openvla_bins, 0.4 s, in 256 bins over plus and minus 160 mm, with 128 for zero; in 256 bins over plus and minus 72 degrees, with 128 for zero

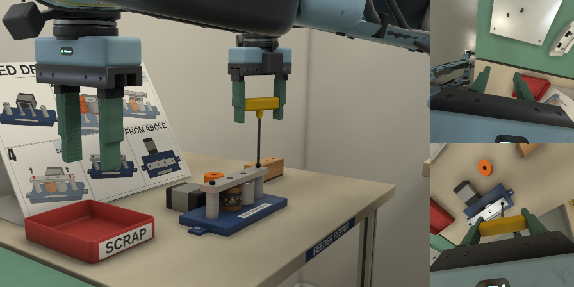R 81 -53 907, -1 98 18, 84 -10 53, 79. L -131 11 519, -1 98 19, -81 -12 58, 50. Base. Camera 289, 0 -98 -19

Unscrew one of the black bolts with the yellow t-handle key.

128 128 129 127 207 144 161 128 128 128 128 128 128 117 128 128 128
